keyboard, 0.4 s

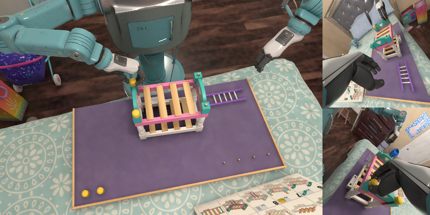R -122 631 422, 4 100 -3, 100 -4 0, 17, tips 17 30 124, 24 62 126, 7 64 125. L 334 612 469, 1 100 0, 76 0 65, 26, tips 15 -26 124, 24 -67 126, 6 -67 125. Base. Camera 876, -3 89 45, 100 3 0

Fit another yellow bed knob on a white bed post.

R> r7 z9 thumb 0 -6 0 index 0 7 0 middle 0 6 0
